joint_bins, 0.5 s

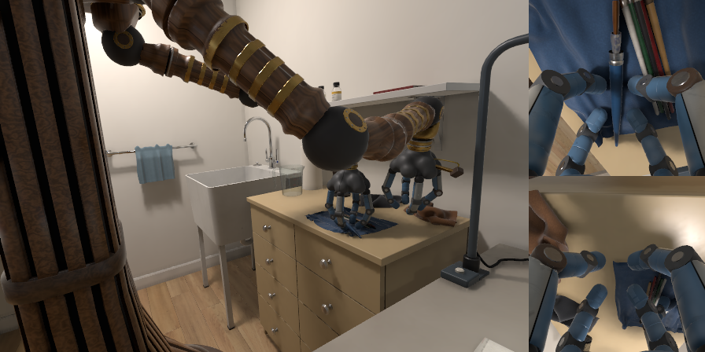R joints 46 42 -61 79 46 -91 -119, 763 -309 229, 10 20 -97, -70 71 8, 44, tips 0 -32 179, 31 0 178, 0 32 178, -32 0 179. L joints -5 71 -108 64 80 -66 -86, 638 -185 167, -1 0 -100, 94 35 -1, 44, tips 0 32 179, 31 0 179, 0 -32 179, -32 0 179. Torso joints 463. Base. Camera 0 -781 494, 48 86 -18, 86 -50 -7

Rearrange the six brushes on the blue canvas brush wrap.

128 128 128 128 128 128 128 58 128 128 128 128 128 128 128 128 128 128 128 128 128 128 128 128 128 128 128 44 128 124 128 124 128 128 128 132 128 131 128 128 128 128 128 128
